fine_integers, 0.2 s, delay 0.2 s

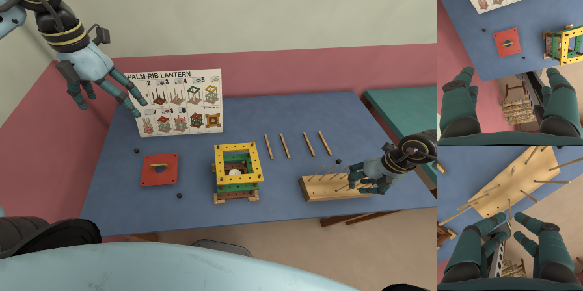R 407 -400 179, 0 0 -100, -35 -94 0, 13, tips 19 -14 131, 19 15 131, -19 14 131, -19 -14 131. L 382 310 435, 0 0 -100, 0 -100 0, 112, tips 19 66 131, 19 -66 131, -19 -66 131, -19 66 131. Base. Camera 123 12 722, 54 10 -84, 17 -98 0
40666,-40017,17934,-30914,5505,39,1257,1851,-1423,13116,1857,1455,13125,-1857,1409,13098,-1857,-1374,13115,38195,30972,43461,31416,3,-33,11170,1856,6610,13104,1857,-6608,13104,-1857,-6608,13104,-1857,6614,13101,0,0,0

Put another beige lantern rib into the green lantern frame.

40655,-40033,17849,-30918,5504,11,247,1851,-923,13116,1857,955,13125,-1857,909,13098,-1857,-874,13115,38176,30989,43462,31400,4,-26,11170,1856,6610,13104,1857,-6608,13104,-1857,-6608,13104,-1857,6614,13101,-4,2,2
